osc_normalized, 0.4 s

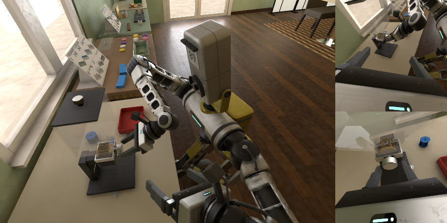R 434 10 166, 82 -23 -53, -27 -96 0, 55. L 338 264 303, 27 -87 -42, -91 -8 -42, 110. Base. Camera 399 444 700, -25 -69 -68, -92 39 -7

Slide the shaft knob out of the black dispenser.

[0.078, -0.013, 0.004, 0.000, 0.000, 0.000, -0.01, 0.000, 0.000, 0.000, 0.000, 0.000, 0.000, -1.00, 0.000, 0.000, 0.000]
